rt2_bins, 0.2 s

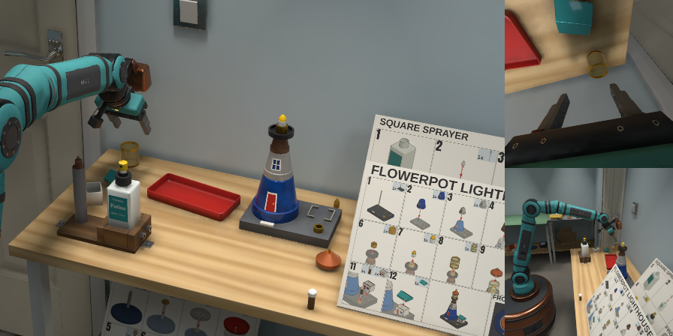R 853 289 130, 52 12 -84, -23 97 -1, 72. Camera -545 -969 1069, 73 47 -49, 56 -82 5

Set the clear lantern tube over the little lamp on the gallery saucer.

0 133 140 108 130 127 130 87
